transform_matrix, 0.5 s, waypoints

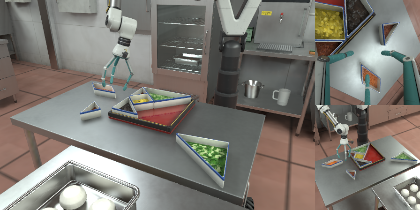R 274 -619 94, 17 -28 -95, -13 -96 26, 101, tips 0 -57 199, 49 28 200, -49 28 200. Base. Camera 1389 -302 531, -90 -8 -44, -8 100 -1
matrix: 0.976 -0.133 0.172 0.274 -0.082 -0.958 -0.276 -0.619 0.201 0.255 -0.946 0.094; gripper: 0.101; thumb: 0.000 -0.057 0.199; index: 0.049 0.028 0.200; middle: -0.049 0.028 0.200
base: 0.000 0.000 0.000

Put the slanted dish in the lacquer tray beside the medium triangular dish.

matrix: 0.961 -0.257 0.104 0.176 -0.212 -0.923 -0.322 -0.672 0.179 0.287 -0.941 0.094; index: 0.049 0.029 0.200; middle: -0.050 0.029 0.200
